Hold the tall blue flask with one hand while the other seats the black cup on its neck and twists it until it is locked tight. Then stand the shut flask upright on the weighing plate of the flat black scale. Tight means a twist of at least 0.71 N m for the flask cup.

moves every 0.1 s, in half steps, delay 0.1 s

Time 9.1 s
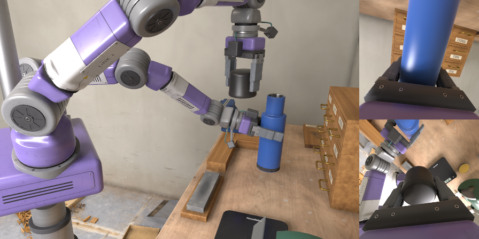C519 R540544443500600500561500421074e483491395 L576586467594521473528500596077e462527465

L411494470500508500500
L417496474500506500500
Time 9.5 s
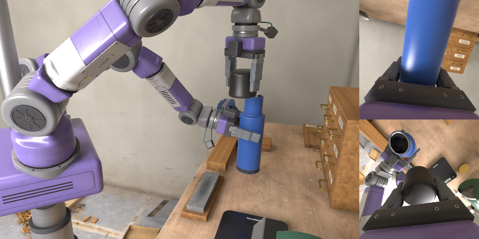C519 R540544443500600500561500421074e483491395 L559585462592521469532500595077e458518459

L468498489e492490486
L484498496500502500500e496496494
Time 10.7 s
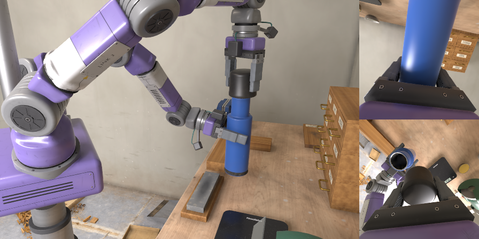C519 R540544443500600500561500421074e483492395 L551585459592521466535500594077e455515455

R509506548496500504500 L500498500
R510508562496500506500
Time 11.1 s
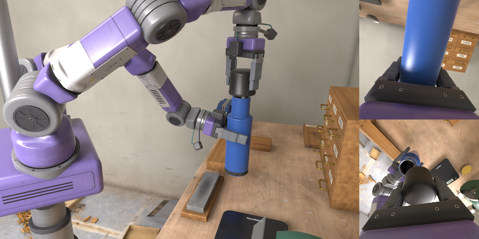C519 R542545454496600497561501421074e489498409 L551585459592521466534500594077e455515455

R505510532496500502500
R502514516
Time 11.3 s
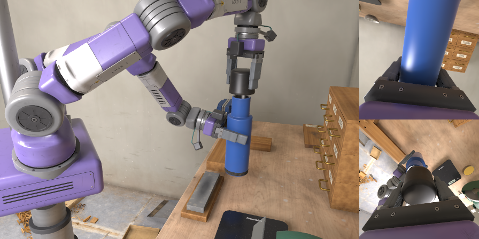C519 R543546459495600496561500421074e489500413 L551585459592521466534500594077e455515455

R500516506
R500518500
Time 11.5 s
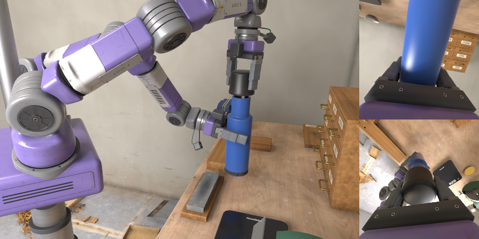C519 R543547461494600495561500421074e490502416 L551585459592521466534500594077e455515455

R498518500
R498516500
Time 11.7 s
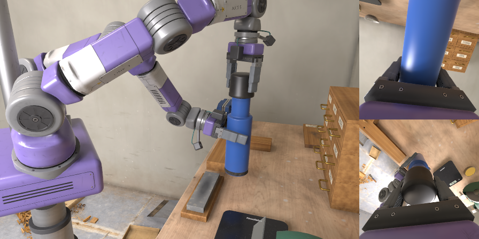C519 R543550461495600495561500421074e490502415 L551585459592521466534500594077e455515455

hold
hold
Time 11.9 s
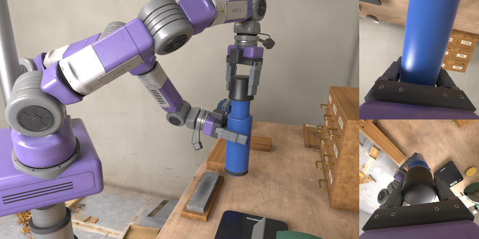C519 R543551461494600495561500421074e490502415 L551585459592521466534500594077e455515455

hold
hold
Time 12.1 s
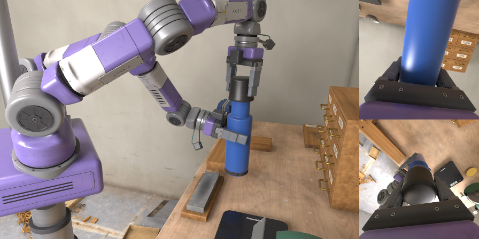C519 R543552461494600495561500421074e490503414 L551585459592521466535500594077e455515455

R500516500
R500534500
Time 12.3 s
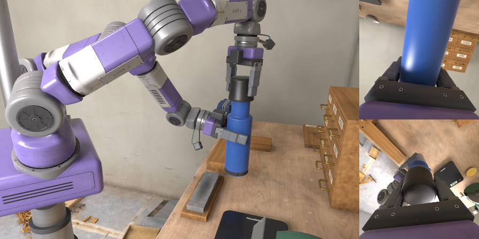C519 R543552461494600495561500421074e490502414 L551585459592521466535500594077e455515455

R500544500
R498544500
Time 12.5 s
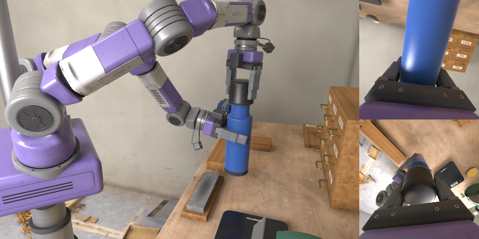C519 R543557461494600495561500421074e491504413 L551585459592521466535500594077e455515455

R498536500
R498524500500504500500
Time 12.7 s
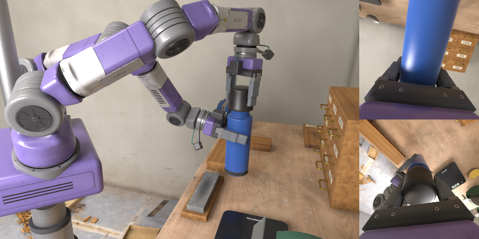C519 R543561461494600495561500421074e492505412 L551585459592521466535500594077e455515455

R498510500502524500500
R500504500500548500500
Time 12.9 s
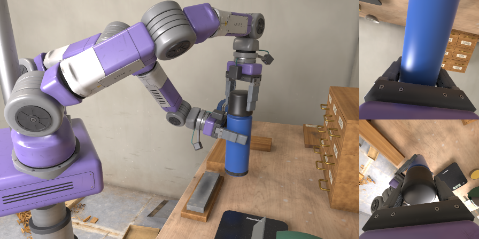C519 R543563461494600496560500420074e492505412 L551585459592521466535501594077e455515455

R500502500500574500500
R498504502500596500500 L498492500500500498500
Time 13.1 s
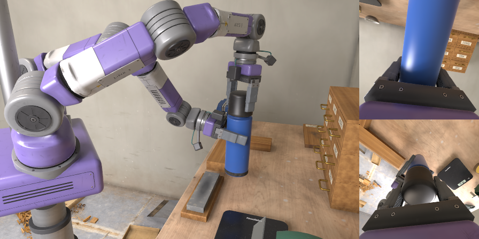C519 R543563461494600497546500411074e492505412 L551585459592521466535500594077e455515455

R500504500500604500500e498494492
R500504500498604500500
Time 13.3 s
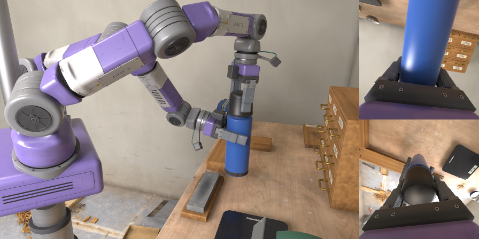C519 R543563461493600500503500400074e491503411 L551585459592521466535500594077e455515455

R502504500498606500500 L500494500
R500504500498606500500
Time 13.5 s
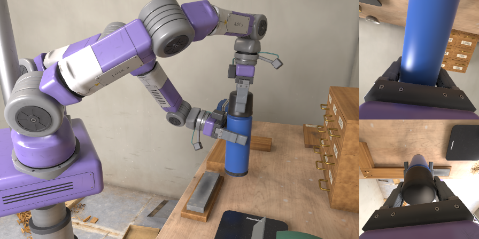C519 R543563462493600503465500406074e490502410 L551585459592521466535500594077e455515455

R500504500498606500500
R500504498498606500500
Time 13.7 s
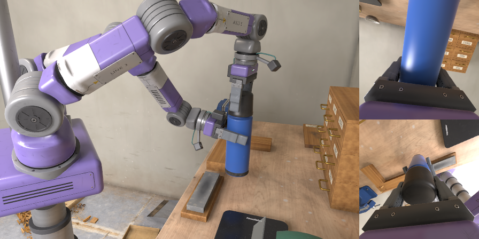C519 R543563462494600505439500421074e490501410 L551585458592521466535500594077e455515455

R500504498498606500500
R500504498498606502500
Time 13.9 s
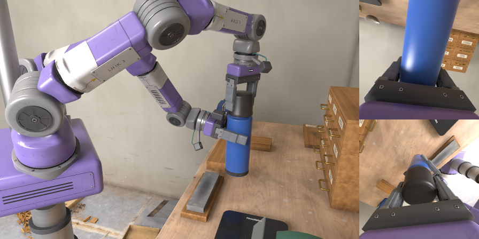C519 R543563462497600506413500450074e488498410 L551585458592521466535500594077e455515455

R500504496498606502500
R500504496498606502500e490486504
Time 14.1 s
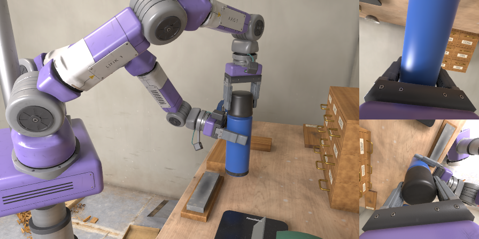C519 R544563462500600508400500497074e486495410 L551585458592521466535500594077e455515455

R500504496498606502500
R498504496498606502500
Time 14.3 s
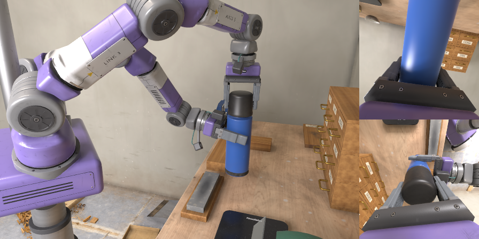C519 R544563462502600507404500526074e485494410 L551585458592521466535500594077e455515455

R498504496498606502500
R498504496498604502500
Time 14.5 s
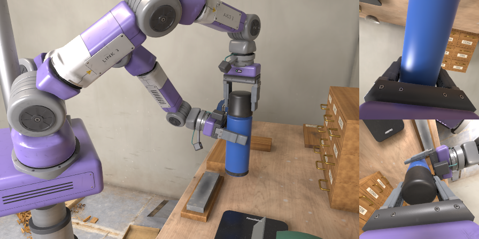C519 R544563462505600506421500562074e484492412 L551585458592521466535500594077e455515455

R496504496498604502500
R496504496498606502500
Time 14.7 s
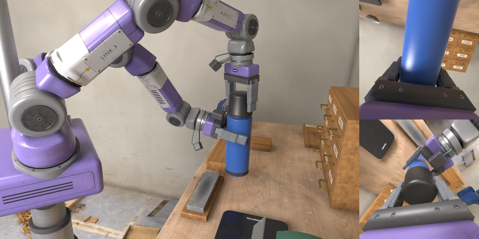C519 R544563462507600504450500587074e482491414 L551585458592521466535500594077e455515455

R496504496498606502500
R496504496500606502500
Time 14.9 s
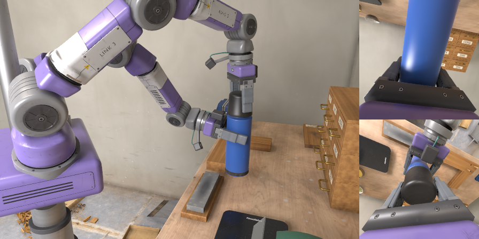C519 R544563461508600501497500600074e481489418 L551585459592520466535500594077e455515455

R496504496500606502500
R496504498498606502500
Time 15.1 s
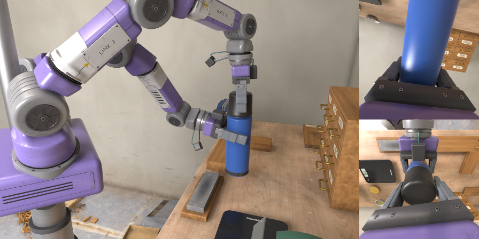C519 R544563461508600499527499596074e480489419 L551585459592520466535500594077e455515455

R494504498498606502500
R494504498500606502500e502510520
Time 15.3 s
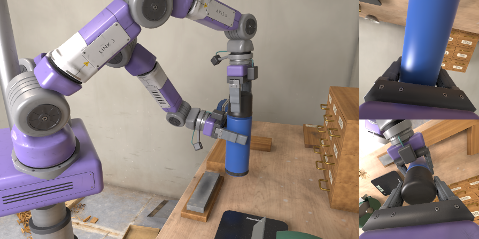C519 R544563461506600495569499572074e479490424 L551585459592521466535500594077e455515455

R494504498500604502500
R494502498500604502500
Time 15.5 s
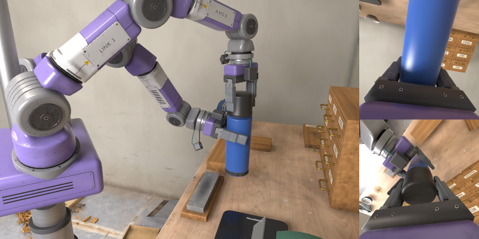C519 R544564461503600494592499540074e480491425 L551585459592521466535500594077e455515455

R496502500498606502500
R494502502498604502500
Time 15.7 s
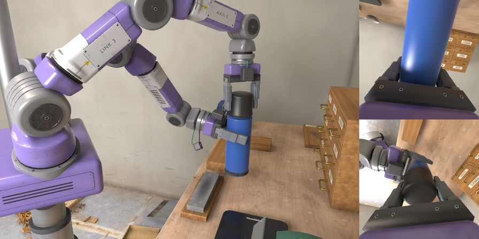C519 R544564460501600494599499512074e480491427 L551585459592521466535500594077e455515455

R496502502500596502500
R496502500500586500500
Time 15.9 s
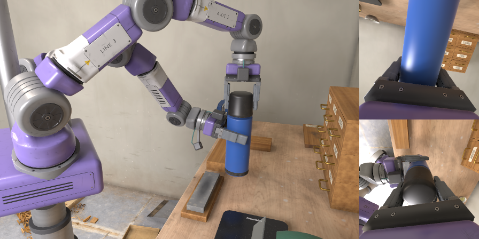C519 R544564461498600493594500465074e480493430 L551585459592521466535500594077e455515455

R496502500500568500500
R496502502500550500500
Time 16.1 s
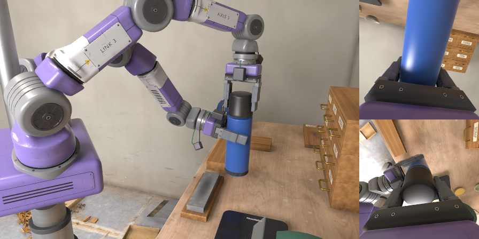C519 R543564461496600495580500440074e479493431 L551585458591521465536500593077e455515455

R498502502500532502500
hold
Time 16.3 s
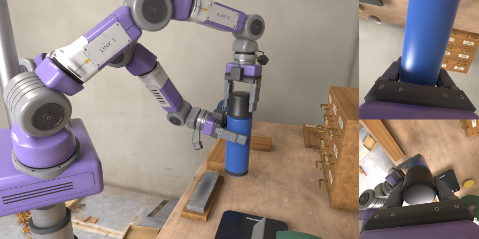C519 R543564461495600495573500431074e479493431 L551585458591521463537500593077e456515456

hold
hold
